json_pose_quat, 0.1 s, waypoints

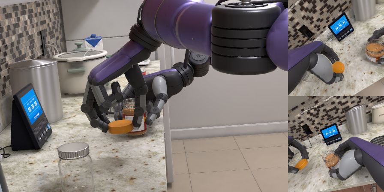R 775 -496 54, 29 79 -54, 94 -34 0, 69, tips 25 35 218, 41 129 219, 11 130 219, -18 74 99, -39 74 89. L 807 -285 106, -3 -2 -100, -100 5 3, 64, tips 27 -35 218, 41 -124 219, 11 -126 219, -18 -75 98, -39 -73 89. Camera 677 1038 476, 4 -97 -22, -100 -2 -8
{"right": {"position": [0.775, -0.496, 0.054], "rotation": [0.277, -0.716, -0.505, -0.395], "gripper": 0.069, "thumb": [0.025, 0.035, 0.218], "index": [0.041, 0.129, 0.219], "middle": [0.011, 0.130, 0.219], "ring": [-0.018, 0.074, 0.099], "little": [-0.039, 0.074, 0.089]}, "left": {"position": [0.807, -0.285, 0.106], "rotation": [0.018, 0.687, -0.726, -0.004], "gripper": 0.064, "thumb": [0.027, -0.035, 0.218], "index": [0.041, -0.124, 0.219], "middle": [0.011, -0.126, 0.219], "ring": [-0.018, -0.075, 0.098], "little": [-0.039, -0.073, 0.089]}}

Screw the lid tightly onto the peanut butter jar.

{"right": {"position": [0.775, -0.492, 0.067], "rotation": [0.274, -0.718, -0.505, -0.394], "gripper": 0.054, "thumb": [0.028, 0.062, 0.213], "index": [0.040, 0.116, 0.217], "middle": [0.011, 0.116, 0.216], "ring": [-0.018, 0.075, 0.098], "little": [-0.038, 0.074, 0.089]}, "left": {"position": [0.802, -0.275, 0.122], "rotation": [0.021, 0.721, -0.693, -0.019], "gripper": 0.050, "thumb": [0.029, -0.062, 0.213], "index": [0.040, -0.111, 0.216], "middle": [0.011, -0.113, 0.215], "ring": [-0.018, -0.075, 0.097], "little": [-0.037, -0.072, 0.090]}}
